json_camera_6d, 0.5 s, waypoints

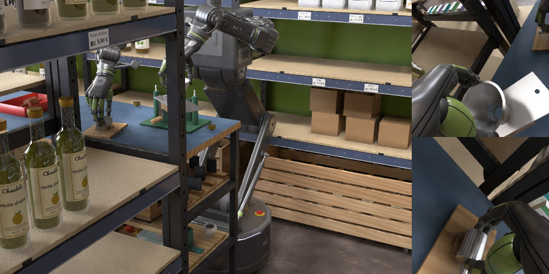R -346 -68 1921, 0 94 33, -26 32 -91, 43, tips 15 19 124, 24 77 125, 7 77 125, -9 40 58, -21 39 53. L -87 -169 1743, 1 94 33, 88 -17 45, 68, tips 14 -5 124, 23 -89 125, 6 -87 125, -10 -43 56, -22 -42 51. Base. Camera 607, -1 -95 -32
{"right": {"position": [-0.346, -0.068, 1.921], "rotation": [0.965, 0.087, -0.246, -0.261, 0.321, -0.910], "gripper": 0.043, "thumb": [0.015, 0.019, 0.124], "index": [0.024, 0.077, 0.125], "middle": [0.007, 0.077, 0.125], "ring": [-0.009, 0.040, 0.058], "little": [-0.021, 0.039, 0.053]}, "left": {"position": [-0.087, -0.169, 1.743], "rotation": [-0.483, -0.285, 0.828, 0.875, -0.167, 0.454], "gripper": 0.068, "thumb": [0.014, -0.005, 0.124], "index": [0.023, -0.089, 0.125], "middle": [0.006, -0.087, 0.125], "ring": [-0.010, -0.043, 0.056], "little": [-0.022, -0.042, 0.051]}, "base": [0.000, 0.000, 0.000]}

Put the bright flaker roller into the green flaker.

{"right": {"position": [-0.338, -0.104, 1.910], "rotation": [0.962, 0.089, -0.260, -0.274, 0.316, -0.908], "gripper": 0.029, "thumb": [0.021, 0.070, 0.101], "index": [0.021, 0.048, 0.117], "middle": [0.005, 0.049, 0.115], "ring": [-0.010, 0.041, 0.056], "little": [-0.021, 0.040, 0.052]}, "left": {"position": [-0.087, -0.169, 1.743], "rotation": [-0.483, -0.286, 0.827, 0.875, -0.166, 0.454], "gripper": 0.054, "thumb": [0.016, -0.040, 0.120], "index": [0.022, -0.071, 0.124], "middle": [0.006, -0.069, 0.121], "ring": [-0.010, -0.043, 0.056], "little": [-0.022, -0.042, 0.051]}, "base": [0.000, 0.000, 0.000]}
